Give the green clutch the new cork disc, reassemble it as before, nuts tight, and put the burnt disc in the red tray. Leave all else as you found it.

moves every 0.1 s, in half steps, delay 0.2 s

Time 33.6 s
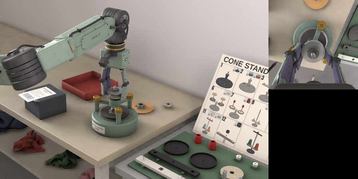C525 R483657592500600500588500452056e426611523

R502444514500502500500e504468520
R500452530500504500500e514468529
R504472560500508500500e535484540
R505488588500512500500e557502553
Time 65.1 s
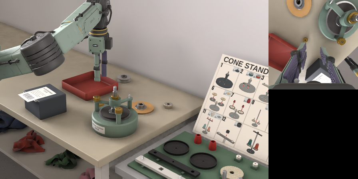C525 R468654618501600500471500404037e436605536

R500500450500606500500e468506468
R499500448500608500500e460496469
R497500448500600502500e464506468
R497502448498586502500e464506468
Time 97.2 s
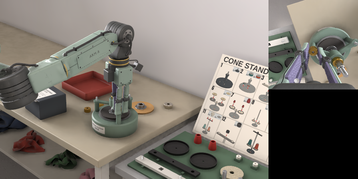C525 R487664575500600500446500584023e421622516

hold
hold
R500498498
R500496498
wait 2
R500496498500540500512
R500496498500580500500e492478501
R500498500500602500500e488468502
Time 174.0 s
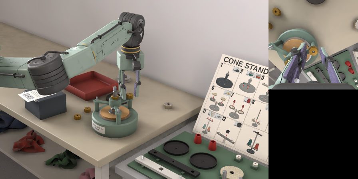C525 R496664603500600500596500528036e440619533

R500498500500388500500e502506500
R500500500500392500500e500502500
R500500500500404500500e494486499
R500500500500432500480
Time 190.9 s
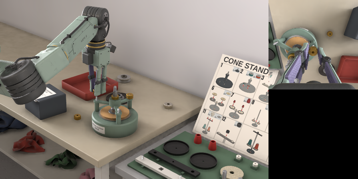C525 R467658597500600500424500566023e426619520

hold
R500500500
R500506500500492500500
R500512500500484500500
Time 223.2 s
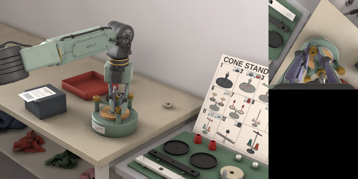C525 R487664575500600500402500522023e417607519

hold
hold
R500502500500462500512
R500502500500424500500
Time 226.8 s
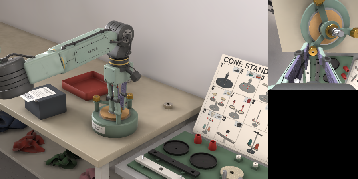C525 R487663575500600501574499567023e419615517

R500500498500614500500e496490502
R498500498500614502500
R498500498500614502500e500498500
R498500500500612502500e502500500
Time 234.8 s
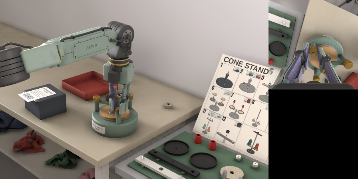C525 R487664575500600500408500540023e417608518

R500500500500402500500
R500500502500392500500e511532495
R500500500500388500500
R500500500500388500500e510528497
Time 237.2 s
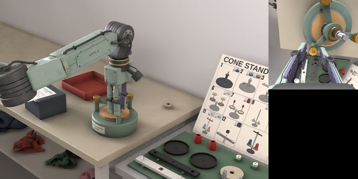C525 R487664575500600500549500587035e421619516

R500500500500494500500
R500500500500558500500e494484501
R500500500500594500500
R500500500500610500500e490468503
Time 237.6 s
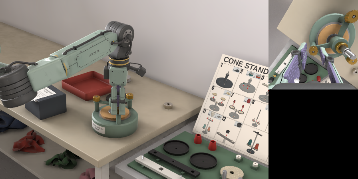C525 R487664575500600500509500600032e421620516

R500500498500614500500
R500500498500614500500e489464505
R500500498500612500500
R500500498500614500490e487462508
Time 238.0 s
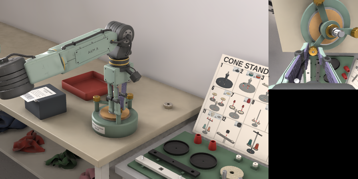C525 R487664575500600500575500566023e419615517

R500500498500612500500e496488502
R500500498500612500500
R500500498500612500500e500502500
R500500498500614500500e500500500
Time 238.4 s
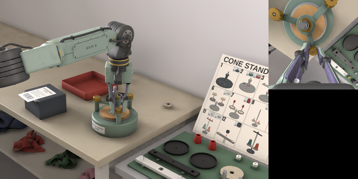C525 R487664575500600500599500489023e417609518

R500500500500614500500
R498500500500616502500e502502500
R500500500500612502500
R500500500500612500500e502508498
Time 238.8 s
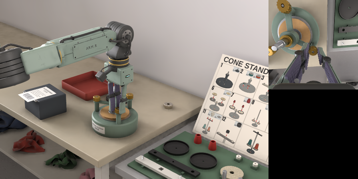C525 R487664575501600500558500419023e417608518

R500500500500614500500
R500500500500612500500e500502500
R500500500500612500500e500504498
R500498500500612500500
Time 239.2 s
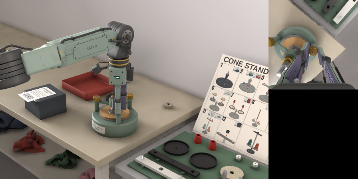C525 R487664575500600500479500402023e417609518

R500500500500616500500e500502498
R500500500500612500500
R502500498500600500500e498496500
R500500498500584500500e500506498
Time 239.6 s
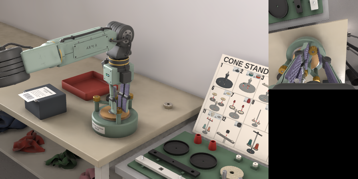C525 R487664575500600500414500449024e417609518

R500500500500570498500
R500500498500558498500
R499498496500546500500
R500500498500536500500
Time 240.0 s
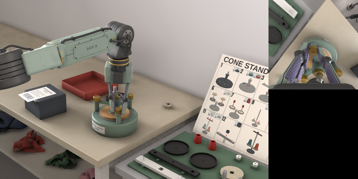C525 R487664576500600500400500509024e417609518

R500500500500526500500
R500500500500518500500
R500500500500510500500
hold
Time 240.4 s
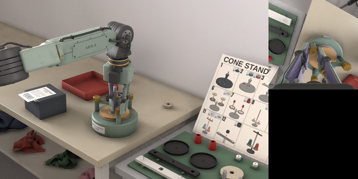C525 R487664575500600500407500536023e417608518

hold
R500500498500502500514
hold
R500500500
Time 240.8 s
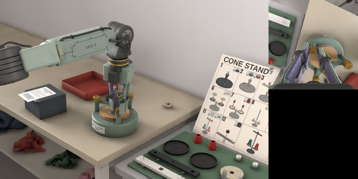C525 R487664575500600500408500539023e416607518

hold
R500496502
R500486500
R500470502e506504501
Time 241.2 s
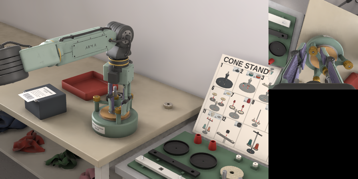C525 R487664575500600500408500540037e416607518

R501446506498496500500e513506504
R502424516500492500535e514486516
R499422542500488500500e528482527
R501432570500482500500e545482539
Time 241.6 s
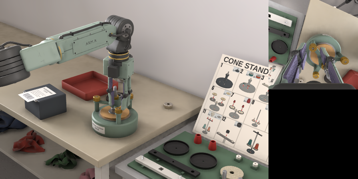C525 R487659576500600500408500540037e417608519

R502460596500472502500e557484551
R502482615498466502500e570498560
R503496621500460500500e575510565
R503500623500456500500
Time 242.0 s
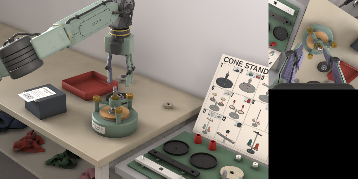C525 R487643589500600500403500526058e426603527

R501502619500456500500
R501500621502454498500
R503500623502454498500
R503500621500454500500e548496595
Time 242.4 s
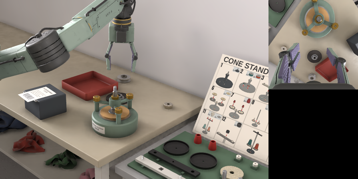C525 R488643615499600499400499495072e441605542

R501500623500454500500
R501500621502456500500
R503502619502456500500
R503502621502454498500
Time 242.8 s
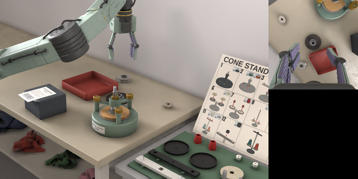C525 R488643642500600499408499461072e452605563

R503502621502454498500e512496611
R503502619502454498500e502492613
R504512612502454498500e497504607
R502528598502456498500e500522593
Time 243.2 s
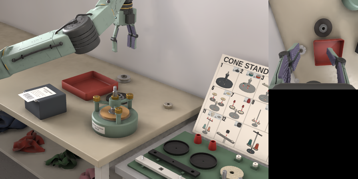C525 R489643668499600499426499433072e458606587

R502544576502454498500e503530568
R502556550502454498500e505530540
R504566528502454500500e508534515
R504570514502456500500
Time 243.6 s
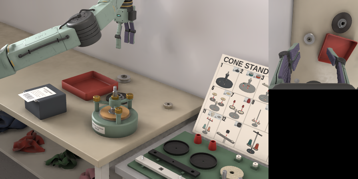C525 R489647687499600499449499414072e457609607

R503572506502458500500
R502572502502462498500
R502572500500470498500
R500568498500476500500e509530491
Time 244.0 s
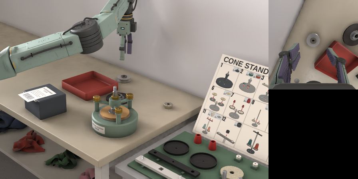C525 R489661693500600500480500402072e459618609

R500552500500484500500
R500538498500490500500
R498518500
R500506500
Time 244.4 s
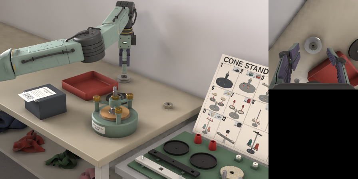C525 R489676693500600500501500400072e461624607

hold
hold
R500510500
R500520500
R500528498
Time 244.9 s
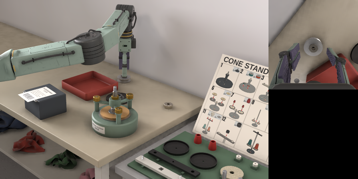C525 R489679693500600500504500400072e462626607

R500534498
R500530500
R500522500500500500476
R500510500
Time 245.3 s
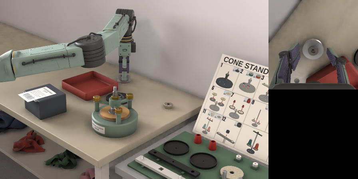C525 R489684693500600500504500400072e462629607

hold
hold
hold
hold
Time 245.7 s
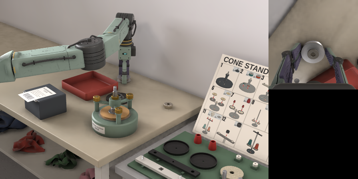C525 R489688693500600500504500400060e462631606

hold
hold
R500498500
R500488500e498486498
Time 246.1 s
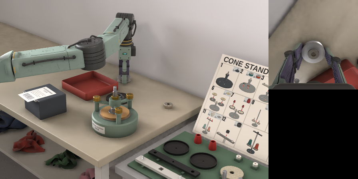C525 R489688693500600500504500400056e462631606

R500474500
R500450500500498500500
R500430500500494500500
R500404500500490500500e491456509
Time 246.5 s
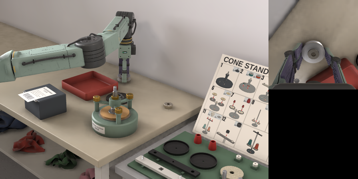C525 R489685693500600500504500400056e462628606

R500384500500486500500e486442514
R499376492500480500500e483438512
R497384480498476500500e484448504
R496406452498474500500e493458473
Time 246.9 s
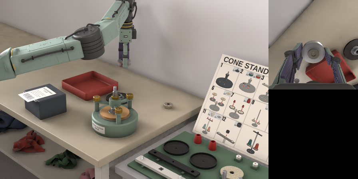C525 R489665693500600500511500401056e460619608

R496428424500472500500e500468436
R495458398500472500500e504480401
R495484382498472502500e501496383
R494498374498470502500e499508381
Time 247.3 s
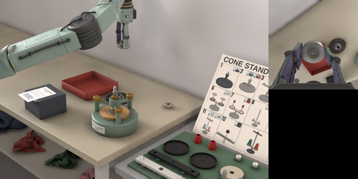C525 R489645683501600500530500405056e458610602

R492500372498470502500e491514380
R492500374498470502500e479504384
R494502372498470502500e465490381
R492502374498472502500e460496388
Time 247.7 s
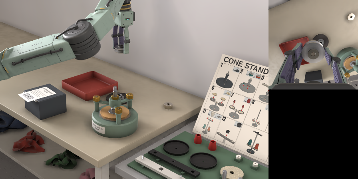C525 R488642661501600501548500412056e458610577

R492502372500472500500e450496389
R492502372500470502500e442494394
R494502372498470502500e442504405
R494500374498474502500e434498412
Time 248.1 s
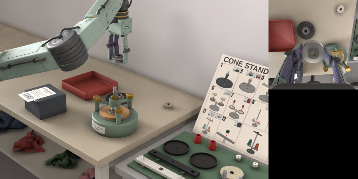C525 R486642631501600501568500426056e449609552

R493502378498476500500e429496418
R493504394498480500500e441506435
R495510416498484500500e449504450
R498518452500490502500e462490471
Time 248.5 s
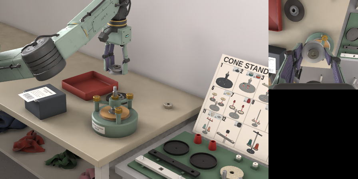C525 R484642604501600500581500441056e435609533

R499522478500494500500e478492485
R499516492e491500493
R500506498
R500500500500500500500
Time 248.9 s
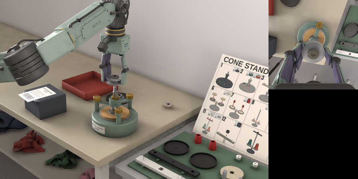C525 R483645592500600500586500448056e427608525

R500500500
hold
R500506500
R500512500
R500516500
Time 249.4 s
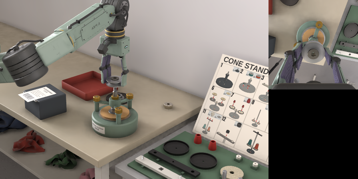C525 R483647592500600500586500449056e427609525

R500518500
R502518500
R502518500
R500518500
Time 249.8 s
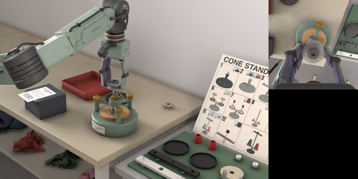C525 R483650592500600500586500449056e427611524

R498516500
R500518500e498502498
R500518500
R500516500
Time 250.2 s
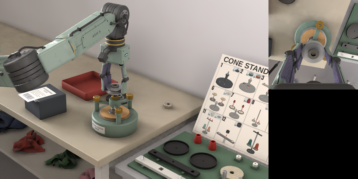C525 R483654592500600500586500449056e427613523

R500514500
hold
hold
R500502500
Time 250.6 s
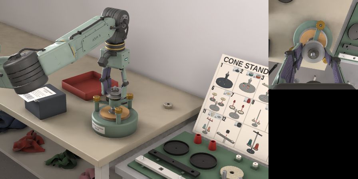C525 R483658592500600500586500449056e427614523

hold
R500502500500500500516
hold
hold
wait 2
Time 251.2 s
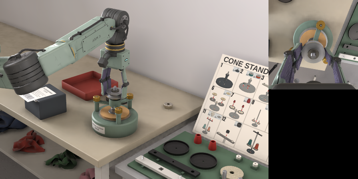C525 R483658592500600500586500449061e427614523

hold
R500492500
R500480500
R500460500
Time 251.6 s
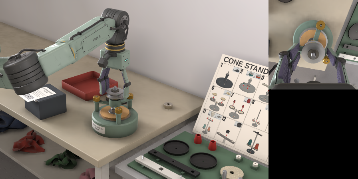C525 R483658592500600500586500449072e427614523

R500442500e500470512
R511440509500496500476e509466521
R527452521500492500500
R549472540500486502500
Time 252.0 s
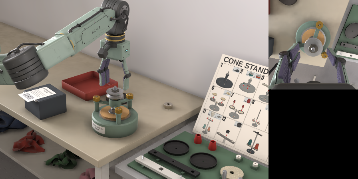C525 R484648592501600500586500449072e427611524

R572488559500480500500e565494570
R588498572498472500500e573498585
R594500577498466498500e575504597
R597500579500460498500e569508602
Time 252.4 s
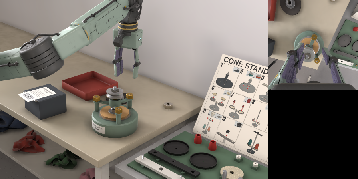C525 R496643601500600500592501460048e436607534

R597502579502456498500e562508611
R594508577502456498500e553510614
R594518575499454496500e546516621
R578532561499454496500e533520603
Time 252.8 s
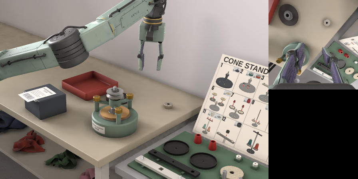C525 R516643618498600500599502489048e451608557

R556548545499454496500
R538560527499454496500
R522568515499454496500
R511574507502456498500
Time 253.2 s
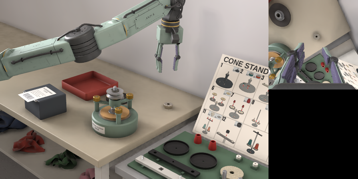C525 R530650630498600500597501523048e459613579

R504574501502460498500
R502572502500466498500e503532479
R500572500500472498500e506530483
R500564500500480500500e502530486
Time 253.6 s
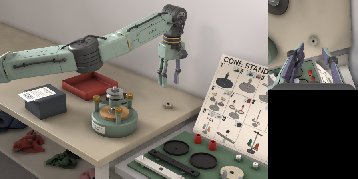C525 R533666631500600500586500552048e461621579

R500550500502488500500e502526488
R500530500500494500500
hold
hold
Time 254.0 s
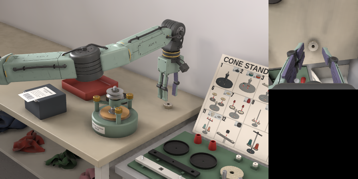C525 R533678631500600500578500562048e462627576

hold
R500510500
R502520500
R502532498
R500534498
